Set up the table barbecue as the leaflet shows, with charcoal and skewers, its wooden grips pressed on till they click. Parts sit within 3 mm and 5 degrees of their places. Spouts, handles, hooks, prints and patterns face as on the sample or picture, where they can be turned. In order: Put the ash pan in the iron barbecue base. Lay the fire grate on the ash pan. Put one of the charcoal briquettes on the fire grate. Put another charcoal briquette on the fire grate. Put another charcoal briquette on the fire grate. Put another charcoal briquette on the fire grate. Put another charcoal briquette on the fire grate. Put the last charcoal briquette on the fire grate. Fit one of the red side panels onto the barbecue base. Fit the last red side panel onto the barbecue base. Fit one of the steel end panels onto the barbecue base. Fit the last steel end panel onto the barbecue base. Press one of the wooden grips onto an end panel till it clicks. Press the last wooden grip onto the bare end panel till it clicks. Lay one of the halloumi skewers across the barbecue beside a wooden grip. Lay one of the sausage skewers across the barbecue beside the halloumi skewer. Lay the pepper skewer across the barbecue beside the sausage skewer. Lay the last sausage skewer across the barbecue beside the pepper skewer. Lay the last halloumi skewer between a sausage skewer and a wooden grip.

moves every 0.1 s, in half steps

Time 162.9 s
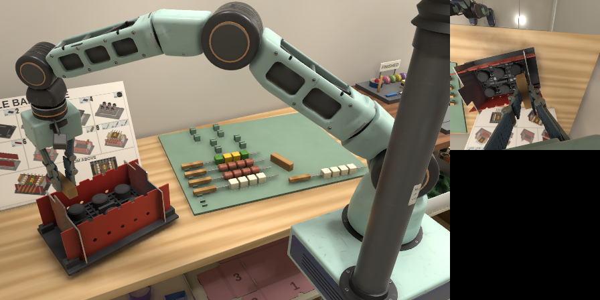C532 R407634430489599513427501431019e498549407

R478524493
R496514499
R500504500499500503500
hold
hold
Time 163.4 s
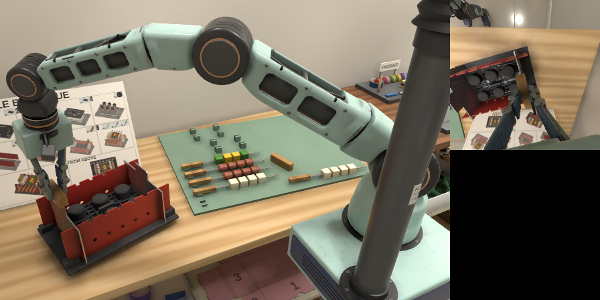C532 R402638427488598513424500435019e496553406

R501502502
R503506503
R503510503501500502500
R501508502
R500508500
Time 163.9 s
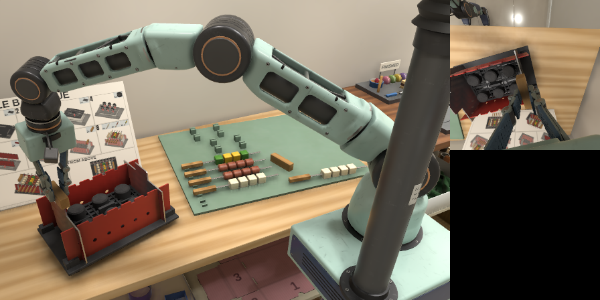C532 R403640428487598513424499435019e496552406

R500506500
R500506500
R500506500
R500508500
R500508500
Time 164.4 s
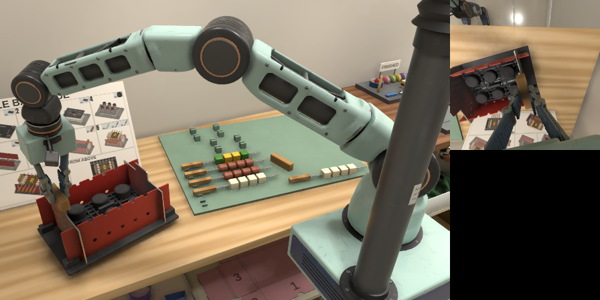C532 R403641428488598513424499435019e496553406

hold
hold
hold
R500506500
R500514500
R500520500
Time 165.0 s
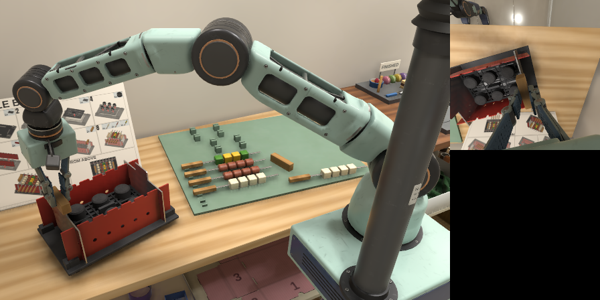C532 R403644428488598513424499435019e496553406

R500520500
R498520501
R499524503
R499530503
R497534503
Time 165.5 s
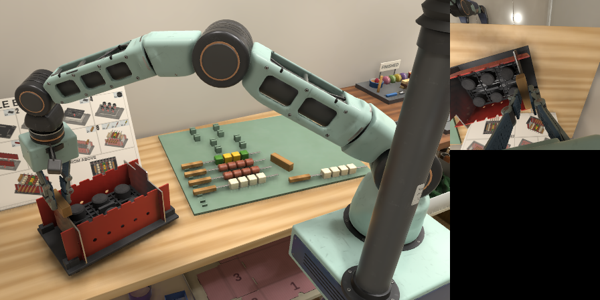C532 R403645428487598514424499435019e495554406

hold
hold
R499528504
R499522504
R501512502
R501504502
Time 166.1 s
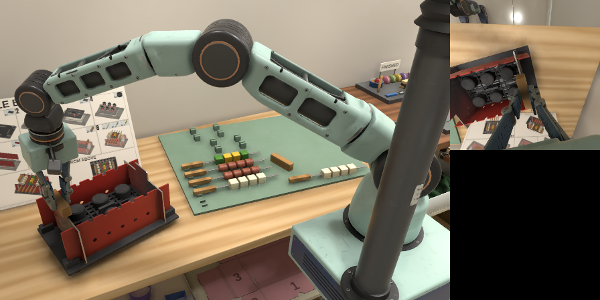C532 R403645428487598514424499435019e495554406

R501496502
R501490502
R501486502
R501484502
R500488500
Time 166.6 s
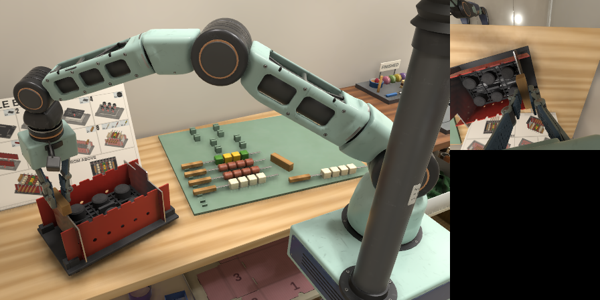C532 R403644428488598513424499435019e496553407

hold
hold
R500500500
R502506499
R502508499502500499500
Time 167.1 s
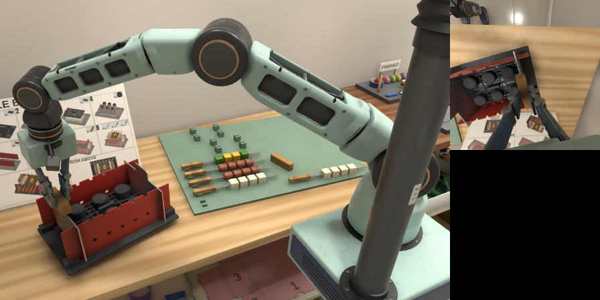C532 R403644428488598513424499435019e496553406

R500512500502500499510
R500514500
hold
hold
hold
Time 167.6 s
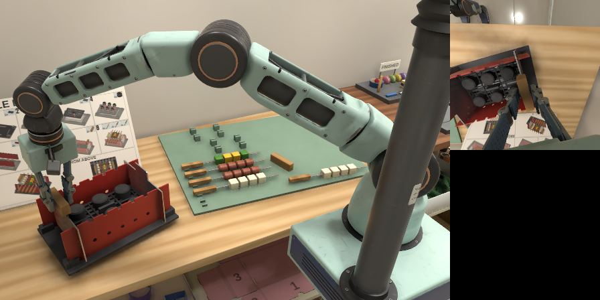C532 R403646428488598514424500435030e495554406

hold
R500500500
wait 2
R500496500
R500494500
R500492500499500498500
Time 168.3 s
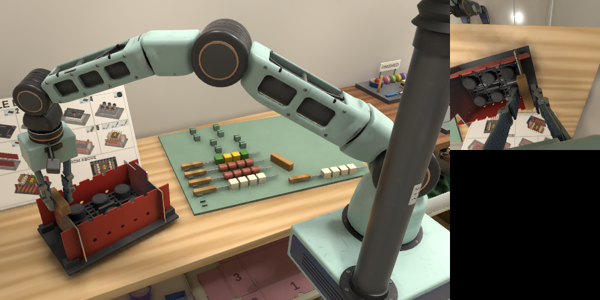C532 R403645428488598514424500435029e495554406

R500492500501500497500
hold
hold
R500500500500500500471
hold
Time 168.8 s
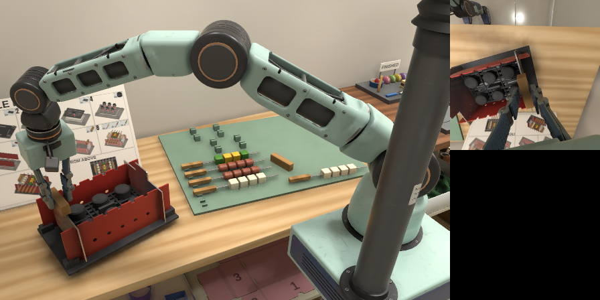C532 R403644428489598515424501435025e495554405

hold
hold
hold
hold
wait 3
R500498500499500503500
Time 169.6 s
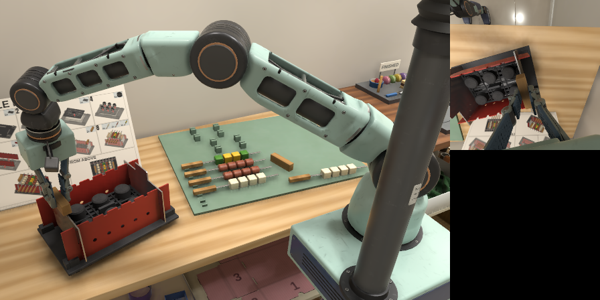C532 R403644428489598515424501435019e495554405

R503498501497500503500
R503496501497500503500
R501492502497500503500
R501498502499500503500
R500504500
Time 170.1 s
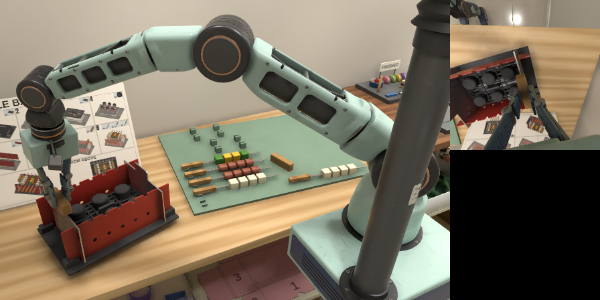C532 R403644428486598512424497435019e496552407

R500504500502500499500
R500502500
R500502500502500499500
R499502498501500497510
hold
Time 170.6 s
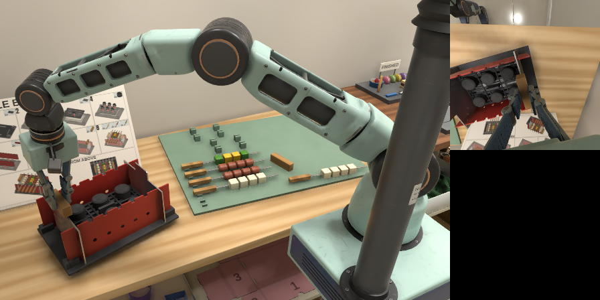C532 R403645428487598513424499435021e495554406

hold
hold
hold
hold
R500486500
R500468500
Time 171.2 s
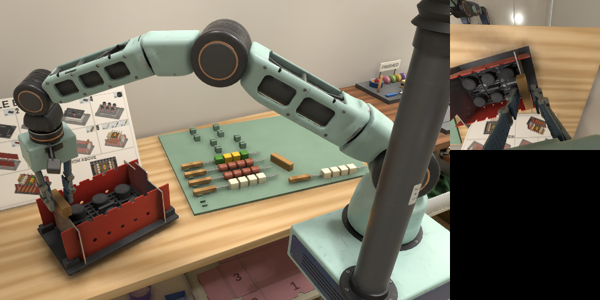C532 R403645428488598513424500435030e495554406

R500442500
R506426504500500500505
R530430519499500498500
R557450537
R576478550497500497500
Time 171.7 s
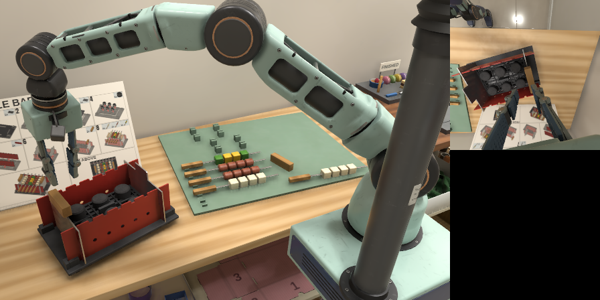C532 R409628432488598513424500435035e503543408

R587500555
R589512556497500497500
R589514556497502497500
R589518556497502497500
R589522556
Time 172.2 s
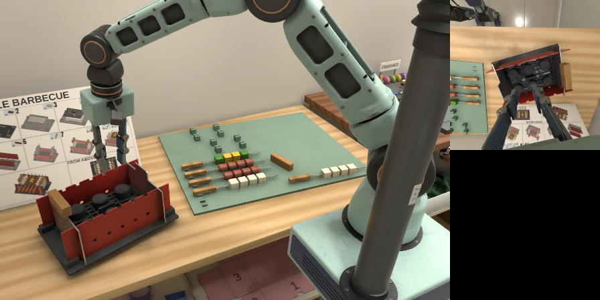C532 R434631448490599510424499435035e518529414

R586520553499500496500
R586520553496500495500
R587522555
R587522557499500496500
R589520556499500496500
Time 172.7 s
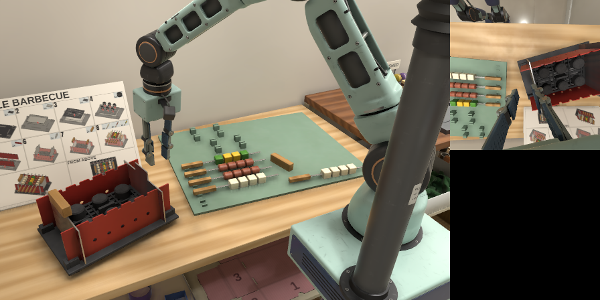C532 R455636461492599508424499435035e529523420

R587520555497502497500
R587522557
R587522557499500496500
R587520555497500497500
R587520557497500497500
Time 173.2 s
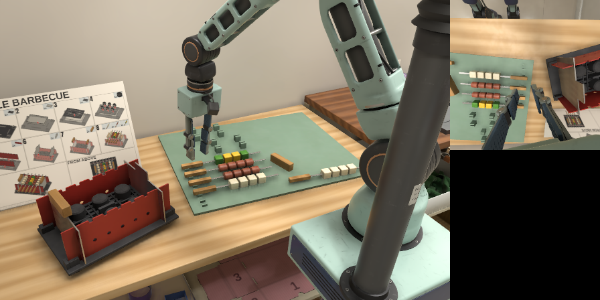C532 R480642477494600506424500435035e539521427

R587522555
R588522554499500496500
R588520554
R587520555497502497500
R589522556
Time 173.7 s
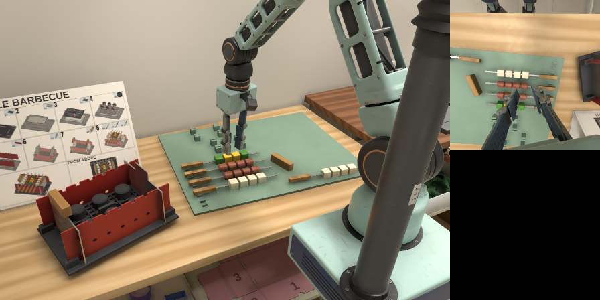C532 R506649494496600503423499436035e546522436

R587524557499500496500
R585522556499500496500
R587524555
R587526557497500499500
R587530555e521526542
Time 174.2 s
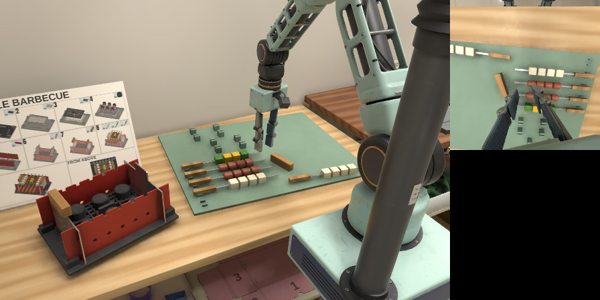C532 R531655510498600501423499436035e554527447

R576534548499500498500e518528540
R565534541499500496500
R543532527
R522528514
R505514502
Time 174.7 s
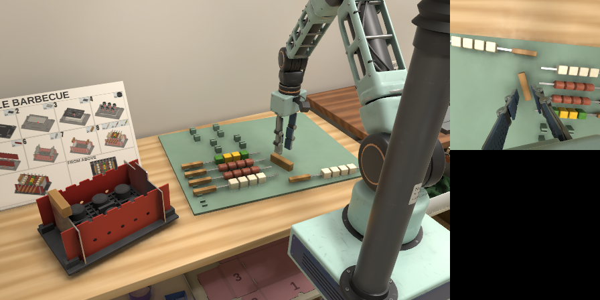C532 R545664519500600499423499436035e558534457

hold
hold
hold
R498506501
R498516501
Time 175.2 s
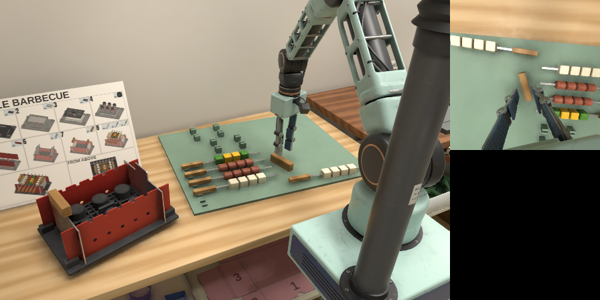C532 R545665519500600500423500436035e558535457

R497526499
R497534499
R499534498
R500530500
R500524500
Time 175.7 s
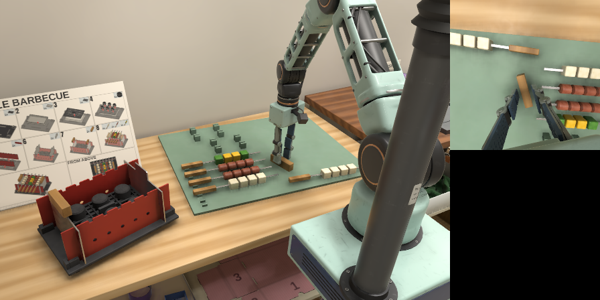C532 R545674519500600500423500436035e557539461

R500518500
R500508500
R500502500
R500500500500502500500
R500500500500502500466
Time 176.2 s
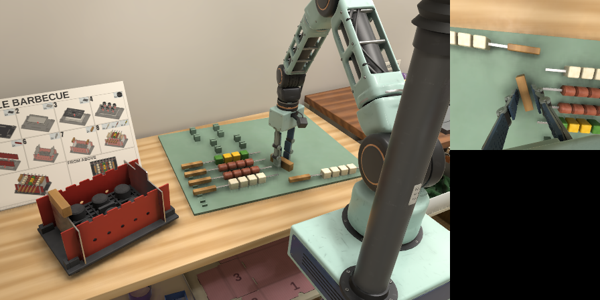C532 R545676519500600500423500436035e556540462

hold
hold
hold
hold
hold
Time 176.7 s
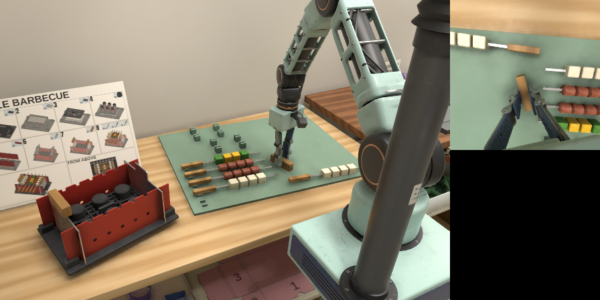C532 R545676519500600500423500436019e556540462

hold
hold
R500488500
R497474499
R485456493
R469444483
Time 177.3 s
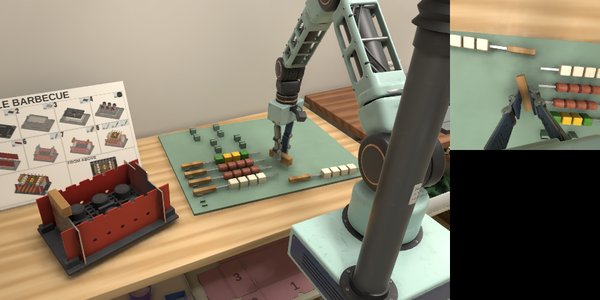C532 R543669518500600500423500436019e556537459

R445448470
R424458458
R414468453500498500500
R414472453
R414472453
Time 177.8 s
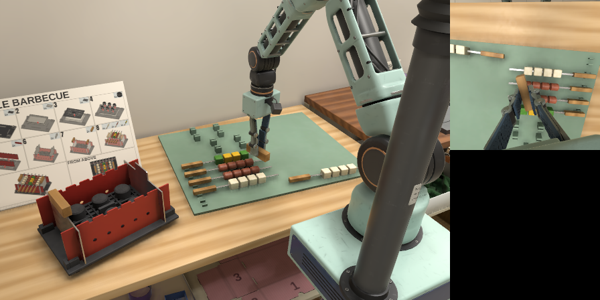C532 R524659507500600501423500436019e548529448

R412472454
R412474452
R414476453
R414476453
R414476453
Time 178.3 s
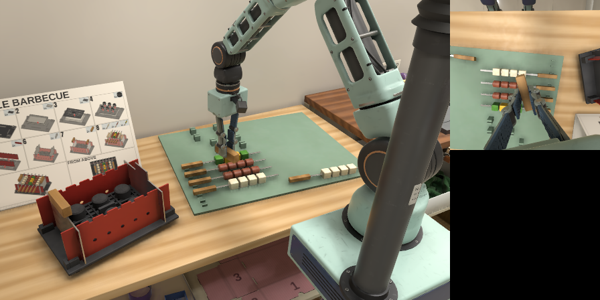C532 R497651492500600500423500436019e539527438

R412474452
R412474454500498500500
R412476454
R412476452
R414476453
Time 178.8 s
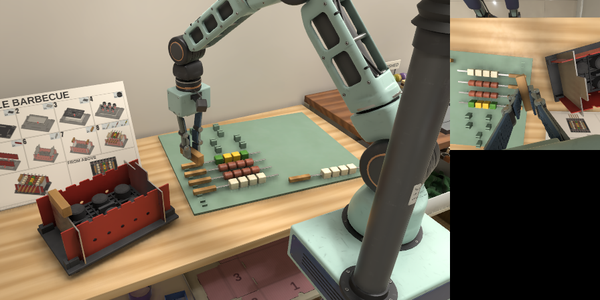C532 R475645481500600500424501435019e530528431

R412476452
R412476452
R414478453
R420482458
R425486460
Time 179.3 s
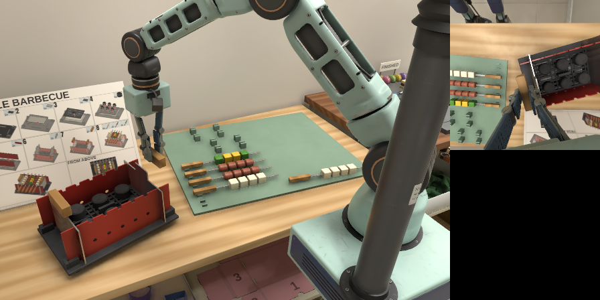C532 R451638467500600500424500435019e520533427

R449494473
R471502484
R489504493
hold
hold
hold
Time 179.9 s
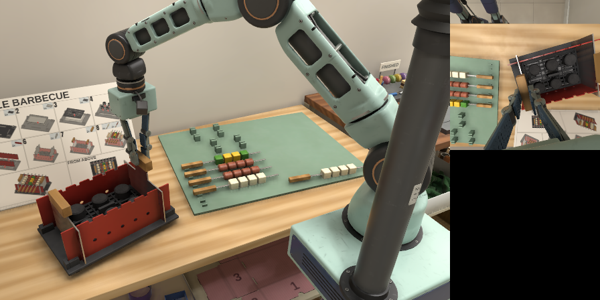C532 R443638463500600500424500435019e516536425

hold
R501502502
R499506504499500503500
R499508504498500505500
R501510504
R501508502
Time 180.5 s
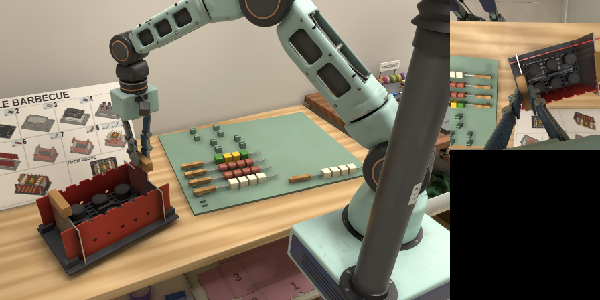C532 R444640464498600499424498435019e516536426

R500508500
R500506500
R502506499
R500508500
R500510500
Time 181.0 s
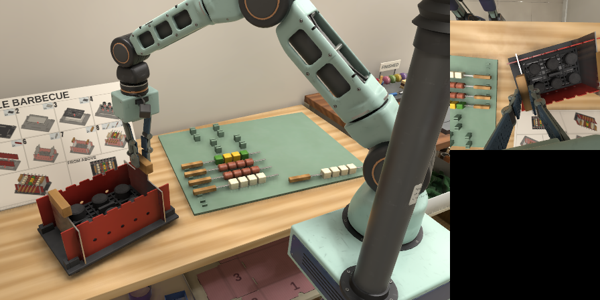C532 R444641464497600499424497435019e516536427

R500512500
hold
hold
R500504500
R500498500
R500490500
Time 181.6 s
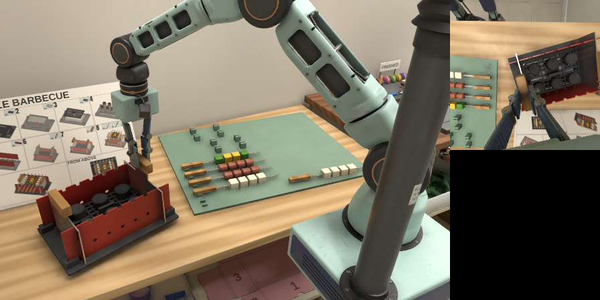C532 R443641464498600499424498435019e516536427

R500486500
R501490502
R500496500
hold
hold
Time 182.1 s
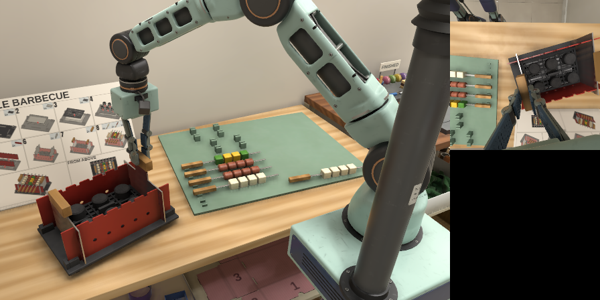C532 R443639464498600499424498435019e517535426

R500502500501500497500
R497502499
R497504497503500497500
R497504497505500496500
R497506497505500496500
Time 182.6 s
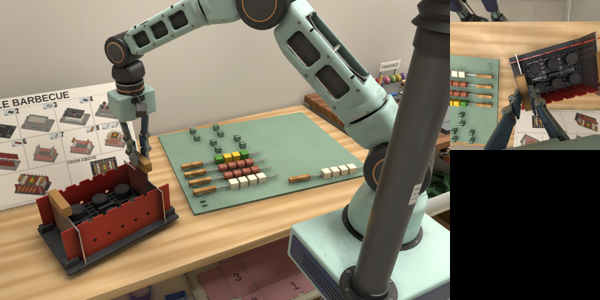C532 R443640464500600501424501435019e515536425

R499506496503500497500
R499508498
R500506500
R500506500
R500506500
R500510500
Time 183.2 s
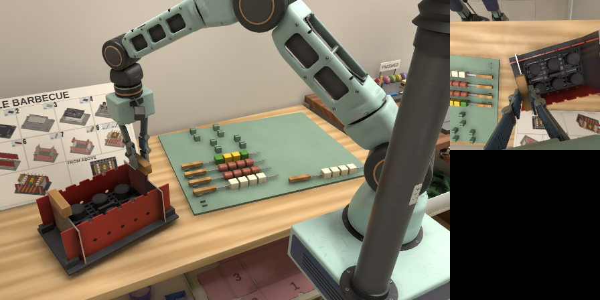C532 R443641463502600503424503435019e514537425

R500512500
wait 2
R500508500
R500504500
R500498500
R500492500
R500488500
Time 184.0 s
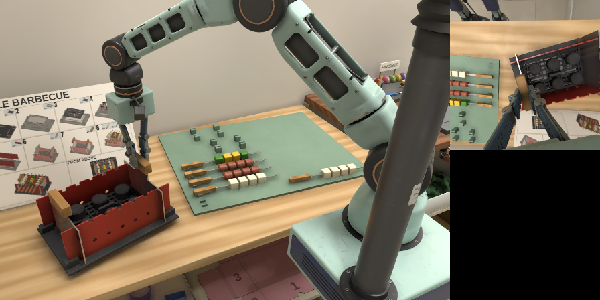C532 R443640463502600503424503435019e514537425

R500490500
R500496500
R500498500
hold
hold
R501502502498500501500
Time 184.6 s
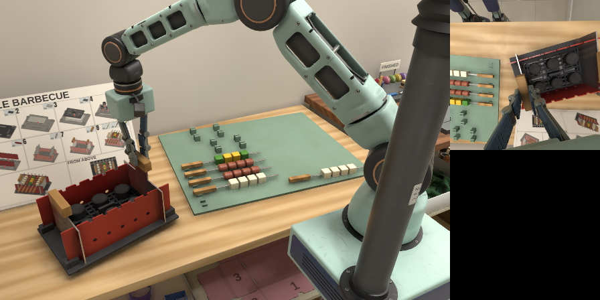C532 R443639463502600503424503435019e514536424

R499504503497500503500
R499504503496500506500
R499506503496500506500
R499508504498500505500
R501508502
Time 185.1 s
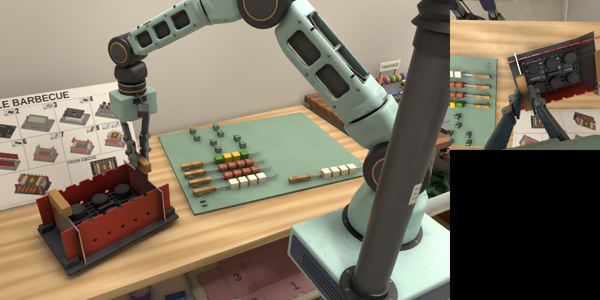C532 R443640464498600500424498435019e516536427

R500506500499500503500
R500506500
R501508502
R500512500
R500514500
R500516500
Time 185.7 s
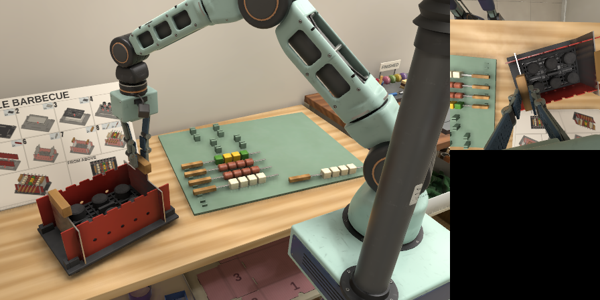C532 R443641464497600499424497435019e516537427

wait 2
R500512500
R500508500
R500500500
R501494502
R501488502
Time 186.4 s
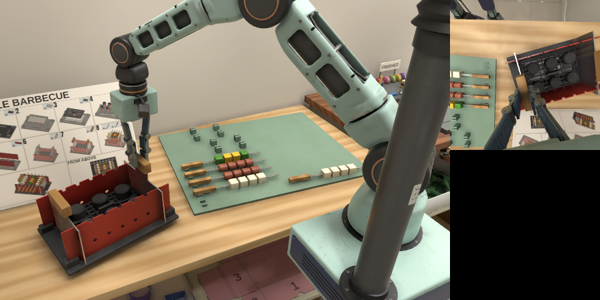C532 R442641464496600499424497435019e516536427

R500488500
R500492500
hold
hold
hold
R500504500
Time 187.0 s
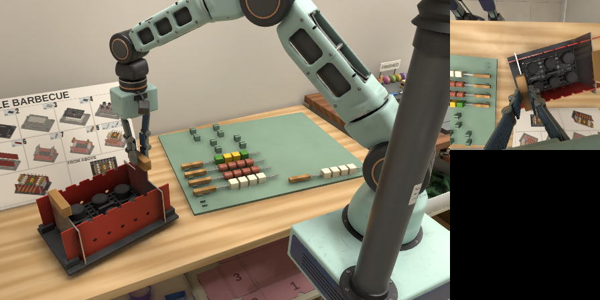C532 R443639464497600499424497435019e517535427

R500506500
R500508500
R500508500
R500508500
R500506500
